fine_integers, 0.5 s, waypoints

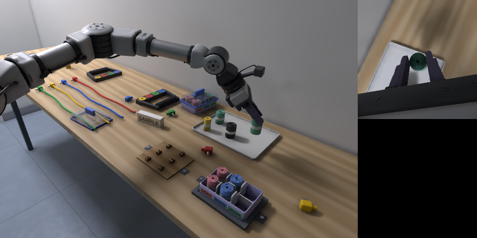R 755 -513 124, 23 -61 -76, -94 -35 0, 31. Base. Camera 66 -637 499, 74 44 -51, 52 -85 1
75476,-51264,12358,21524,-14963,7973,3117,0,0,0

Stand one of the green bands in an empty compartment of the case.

56439,-54846,12295,21616,-15010,7884,15,-18,1,-1
